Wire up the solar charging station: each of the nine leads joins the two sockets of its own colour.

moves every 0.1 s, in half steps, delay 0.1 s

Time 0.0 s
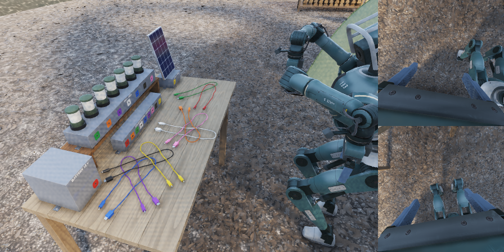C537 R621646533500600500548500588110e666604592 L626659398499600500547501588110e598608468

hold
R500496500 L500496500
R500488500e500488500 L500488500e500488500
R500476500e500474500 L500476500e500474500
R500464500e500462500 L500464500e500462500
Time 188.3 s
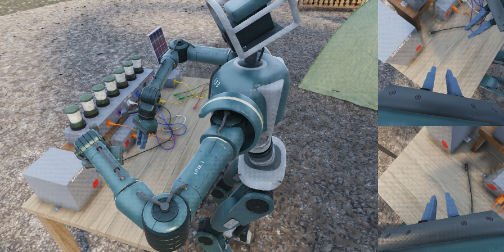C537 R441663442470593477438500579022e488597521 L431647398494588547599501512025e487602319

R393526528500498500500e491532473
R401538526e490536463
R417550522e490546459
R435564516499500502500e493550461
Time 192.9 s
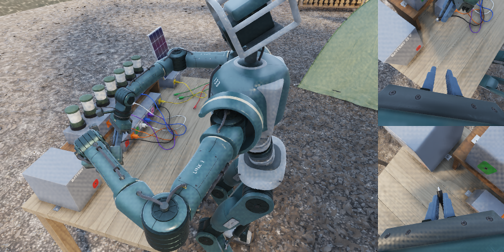C537 R422664450468592479443499582012e487599517 L431647398494588547599500512025e487602319

R586448504501506498500e519450546
R587454506501506498500e523448543
R591464515501508498500
R593476525501512498500
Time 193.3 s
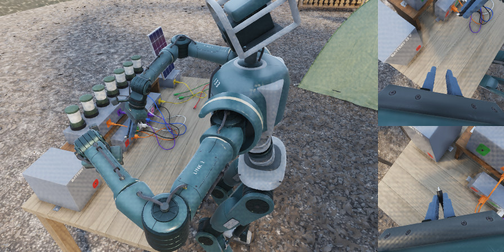C537 R440653451467593481447498585012e491589527 L431647398494588547599500512025e487602319

R593488534499514497500
R592500540499514497500
R586510542500514500500
R576520541500514500500
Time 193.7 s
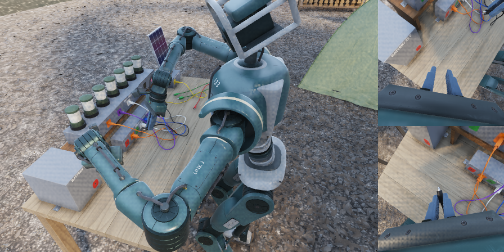C537 R458652459465592484456499590012e498586538 L431647398494588547599500512025e487602319

R552540538501512498500
R528562537501510498500e511524522
R507582535501508498500
R497588537500508500500
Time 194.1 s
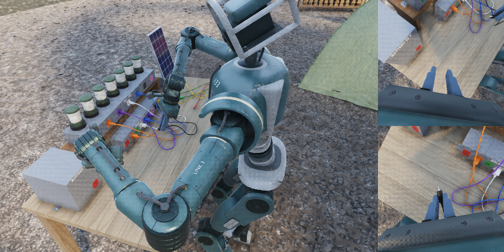C537 R466664466465593487463499593012e501591543 L431647398494588547599500512025e487603319

R499584542500506500500
R506568550500506500500
R518544565500506500500
R531522579500508500500e561502561
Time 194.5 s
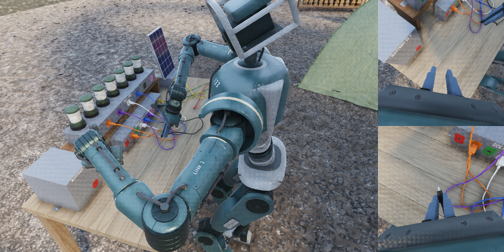C537 R467678477464593489467499594012e506600550 L431647398494588547599500512025e487603319

R543508587500508500500e575492563
R546502591500506500500
R545502593500506500500
R545500593500506500500
